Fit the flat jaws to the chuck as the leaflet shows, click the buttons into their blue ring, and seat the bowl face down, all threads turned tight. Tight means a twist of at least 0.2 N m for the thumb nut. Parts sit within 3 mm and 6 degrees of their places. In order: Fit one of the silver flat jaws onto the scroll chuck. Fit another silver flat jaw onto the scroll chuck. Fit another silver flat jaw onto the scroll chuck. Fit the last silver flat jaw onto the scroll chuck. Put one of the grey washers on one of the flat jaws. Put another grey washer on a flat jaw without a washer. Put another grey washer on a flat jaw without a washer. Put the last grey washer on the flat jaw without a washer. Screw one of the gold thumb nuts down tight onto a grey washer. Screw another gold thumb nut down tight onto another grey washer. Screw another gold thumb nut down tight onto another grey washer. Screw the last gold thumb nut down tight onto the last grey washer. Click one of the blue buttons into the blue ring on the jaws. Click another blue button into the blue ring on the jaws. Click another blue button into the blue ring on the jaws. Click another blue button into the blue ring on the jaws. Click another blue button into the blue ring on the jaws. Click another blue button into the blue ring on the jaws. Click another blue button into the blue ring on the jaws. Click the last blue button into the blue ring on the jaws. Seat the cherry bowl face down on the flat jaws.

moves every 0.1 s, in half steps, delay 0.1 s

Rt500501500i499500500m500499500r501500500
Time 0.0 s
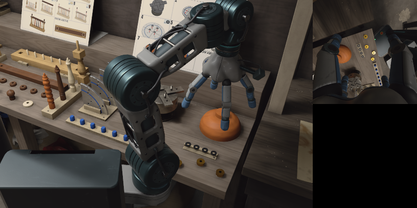C536 R544628429500600500400500499160t500407658i593500658m500593658r407500658e487588392

R500498500t500512500i488500500m500488500r512500500
R500496500
R500496500t500511499i489500499m500489499r511500499
Rt500510499i490500499m500490499r510500499
R500498500t500511500i489500500m500489500r511500500
Rt500513500i488500500m500488500r512500500
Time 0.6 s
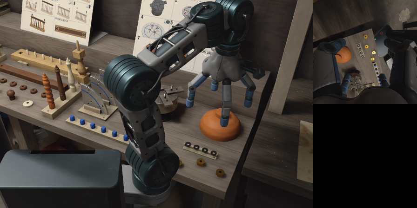C536 R544628429500600500400500499138t500422657i579500657m500579657r421500657e487588392

Rt500513500i488500500m500488500r512500500
Rt500512500i488500500m500488500r512500500
Rt500512500i488500500m500488500r512500500
R500502500t500512500i488500500m500488500r512500500e498494498
Rt500512500i488500500m500488500r512500500e495484495
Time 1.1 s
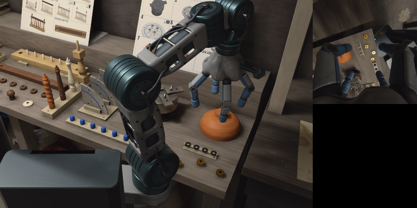C536 R544628429500600500400500499101t500441657i562500658m500562658r438500658e487588392

Rt500512500i488500500m500488500r512500500e493476493
Rt500512500i488500500m500488500r512500500e493470493
Rt500512500i488500500m500488500r512500500e493466493
Rt500512500i488500500m500488500r512500500e493462493
Rt500510500i487500500m500487500r513500500e493464493
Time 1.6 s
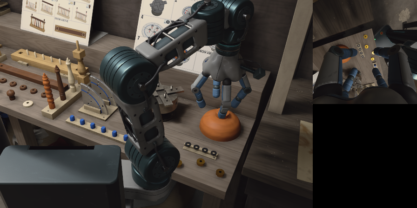C536 R544628429500600500400500499065t500460657i544500658m500544658r456500658e486581391

Rt500505500i489500500m500489500r511500500e495468493
R500498500t500503500i494500500m500494500r506500500e497474496
Rt500502499i497500499m500497499r503500499e496482498
Rt500501500i498500500m500498500r502500500
hold
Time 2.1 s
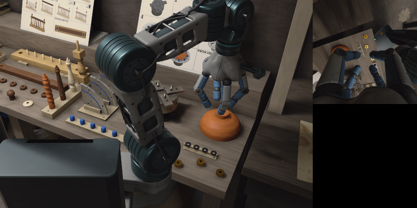C536 R544628429500600500400500499042t500470657i531500658m500531658r469500658e484574389

hold
hold
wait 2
R497500512
R492500533500500498500
R484502564502500498500e513498510
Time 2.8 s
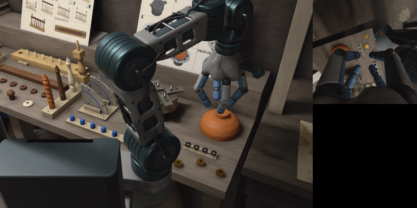C536 R543628431500600500400500499040t500470657i530500658m500530658r471500658e485574390

R472502591502498496500e520496515
R455502617504498497500e523496525
R432502639507498495500e524498535
R406502655509498495500e525500543
R375502660510498497500e524498551
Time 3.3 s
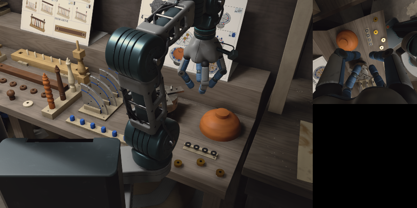C536 R531629459503600504400504498040t500470657i529500658m500529658r471500658e489573396

R345500656512498500500e520498561
R312500644514496502500e514498568
R285500622516496504500e503498575
R266500593515496508500e492498578
R257498560515496510500
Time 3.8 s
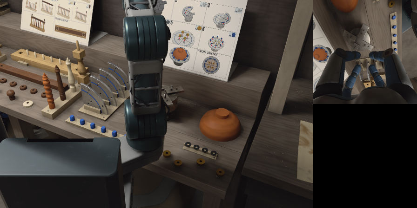C536 R485630495503599515400504496040t500470657i529500658m500529658r471500658e493572414

R255498525514496514500
R263498492512496516500
R283498464510496517500
R308498443506494519500
R335498433504494519500
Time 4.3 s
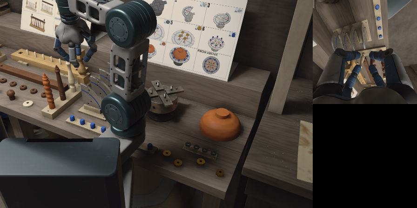C536 R425630496492597525400493493040t500470657i529500658m500529658r471500658e485572433

R366498431502496516500
R397498437500496512500
R428498449501496510500
R458498466
R482498484
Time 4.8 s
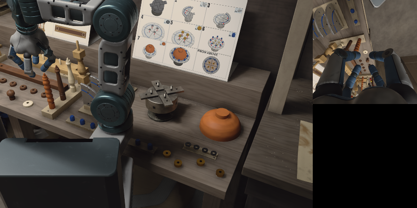C536 R396630480481595526402483490040t500470657i529500658m500529658r471500658e475572442

R495498495498500502500
hold
hold
hold
hold
B500500497
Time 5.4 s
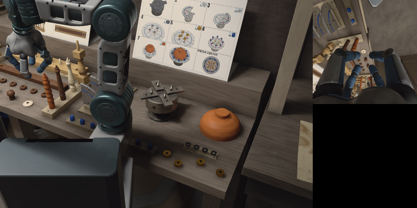C536 R395630479480595525402482490040t500470657i529500658m500529658r471500658e474572442

B499500492
B498500486
B498500481
B497500476
R502500502 B497500471
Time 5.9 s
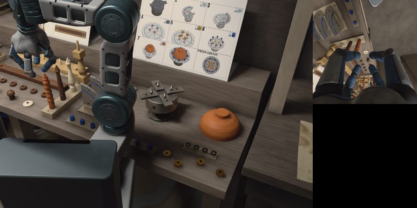C536 R399630481481595526402482494040t500470657i529500658m500529658r471500658e476572441

B496500466
B496500462
B495500458
B494500454
B494500449
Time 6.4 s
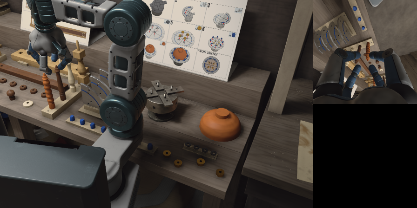C536 R413630486485595528402482508040t500470657i529500658m500529658r471500658e483572435

B494500445
R502500500 B493500441
B493500438
B492501434
B492501431
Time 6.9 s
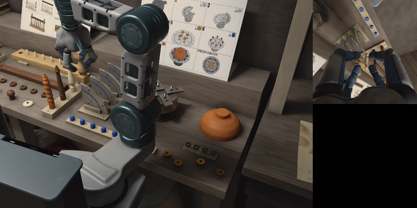C536 R435629489491595531406482529040t500470657i529500658m500529658r471500658e492572425

B491501428
B491501425
B491501422
B491501420
B491501419
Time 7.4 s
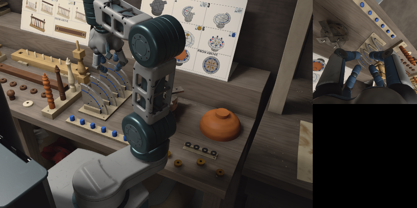C536 R463630486500595532418482554040t500470657i529500658m500529658r471500658e500572409

B490501417
B490501416
B490501415
B490501414
B490501413
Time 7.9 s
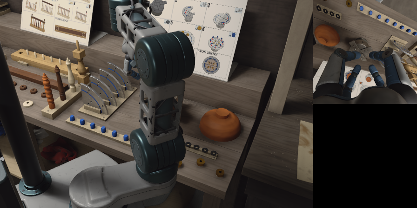C536 R493630474510595530439482577040t500470657i529500658m500529658r471500658e504572389

B490501413
B490501413
B490501414
B490501414
B490501416
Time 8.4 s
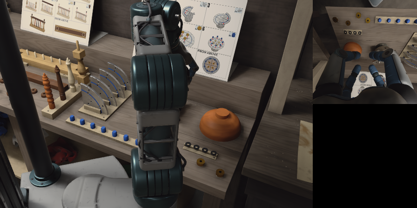C536 R518630452520595525467482593040t500470657i529500658m500529658r471500658e501572368

B490501417
B491501419
B491501420
B491501423
R500500500 B491501425
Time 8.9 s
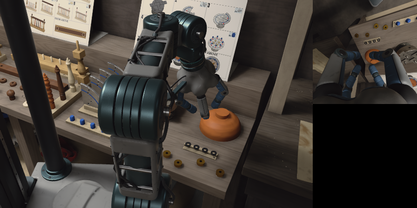C536 R534630424527595518497482598040t500470657i529500658m500529658r471500658e491572350

B492501428
B492501431
B492501434
B493501437
B494501441
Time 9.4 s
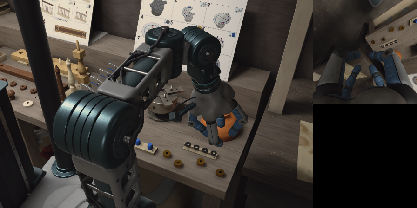C536 R540630398530595510523482596040t500470657i529500658m500529658r471500658e479572337

B494501445
B494501449
B494501453
B495501457
R500500502 B496501462
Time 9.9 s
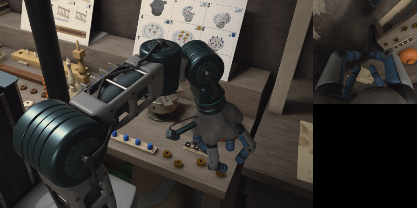C536 R540630378532595504542482589040t500470657i529500658m500529658r471500658e468572330

B496501467
B497501471
B498501476
B498501481
B498501485
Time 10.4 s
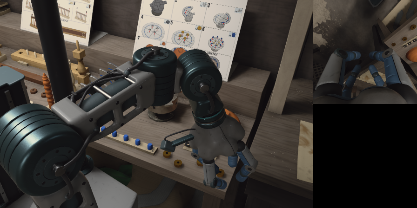C536 R538630367532595501551482584040t500470657i529500658m500529658r471500658e461572327

R500500502 B499501490
hold
B495501502
B484501508
B471500518
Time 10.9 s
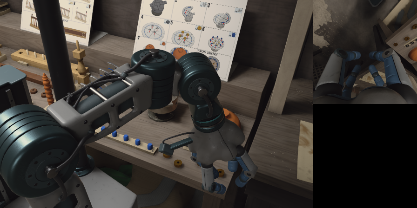C536 R537630365532595500554482582040t500470657i529500658m500529658r471500658e459572327

B460499530
B451498537
B443498538
R498498502 B438497540
B436497540
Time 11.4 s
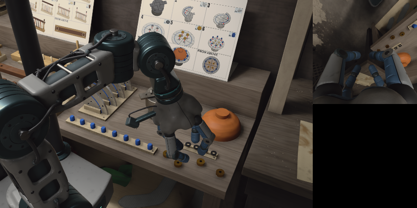C536 R517630390532595503546482587040t500470657i529500658m500529658r471500658e444572343

B438497539
B442497534
B449497530
B459497524
B470498516
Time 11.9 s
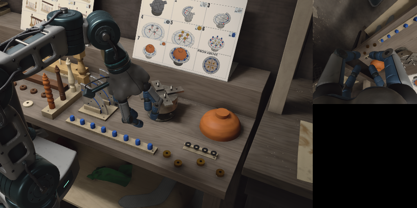C536 R489629420532595507535482592040t500470657i529500658m500529658r471500658e422572364

R502502496 B483498507
B494498502
B500498508
B501498520
B500498535
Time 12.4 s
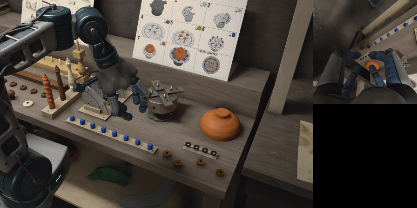C536 R483630426531595508531482593040t500470657i529500658m500529658r471500658e416572369

B500498547
R500500502 B500498556
B501498564
B501498570
R500500502500498500500 B500498574
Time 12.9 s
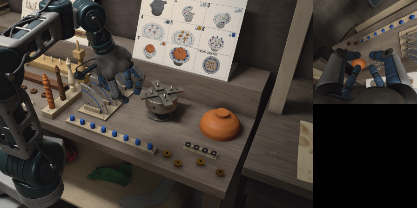C536 R477630448529595514512482598040t500470657i529500658m500529658r471500658e422572377

B500498577
B500498577
B501498576
B501498572
B501498567
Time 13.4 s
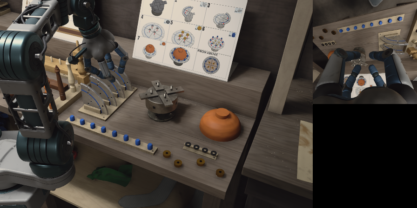C536 R461630475524595522483482597040t500470657i529500658m500529658r471500658e429572392

B501498560
R500498498 B501498550
B501498540
B501498528
R502500498 B500498516
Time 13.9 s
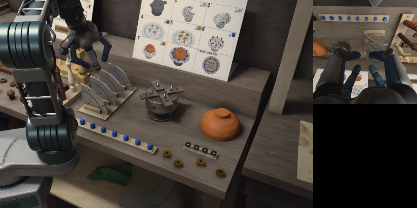C536 R446629491519595526464482592040t500470657i529500658m500529658r471500658e431572404

R502500498500502500500
hold
hold
hold
hold
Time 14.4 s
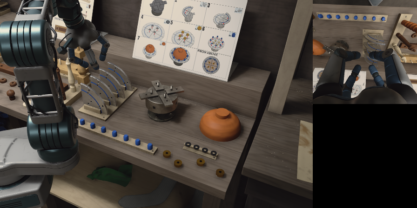C536 R445629492519595526463482591040t500470657i529500658m500529658r471500658e431572406

R491490509501500506500 B500500500
R483488522502500512500
R473510537504502519500
R466544542503502523500
R472574533499500520500
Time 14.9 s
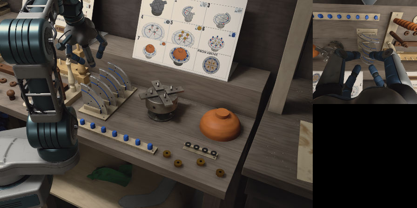C536 R441630497510596527466478591040t500470657i529500658m500529658r471500658e430572408

R481592520492500515500
R491588511477500509500
R497572508465500506500
R499550506465500504500
R499532504473500503500
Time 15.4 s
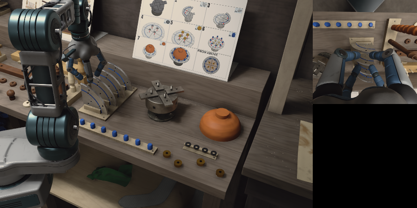C536 R437651501501600509469492595040t500470657i529500658m500529658r471500658e431572422

R500516500
hold
R500500498500500500500
hold
hold
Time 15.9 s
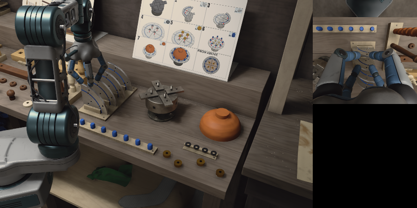C536 R437654501500600500469500595040t500470657i529500658m500529658r471500658e431573431

R500516500
R502534500
R502550500
R502554500
R502550500
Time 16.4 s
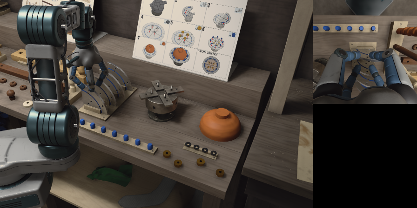C536 R437661501500600500469500595040t500470657i529500658m500529658r471500658e431574432

R502538500
R502522500
hold
hold
hold
Rt500505500i494500500m500494500r506500500
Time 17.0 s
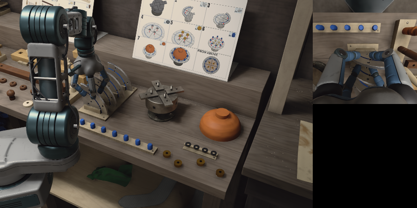C536 R438668501500600500469500595040t500470657i529500658m500529658r471500658e432575435

hold
Rt500505500m500494500r506500500
Rt500505500i494500500m500494500r506500500
Rt500505500i494500500m500494500r506500500
Rt500505500i494500500m500494500r506500500
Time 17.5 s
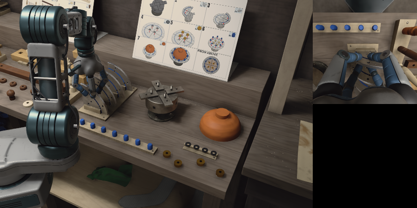C536 R438668501500600500469500595026t500477658i522500658m500522658r478500658e432575435

Rt500505500i494500500m500494500r506500500
Rt500505500i494500500m500494500r506500500
Rt500505500i499500500m500497500r506500500
Rt500505497i491500495m500491495r509500495
Rt500514492i477500486m500477486r522500486
Rt500522485i465500475m500466475r534500475
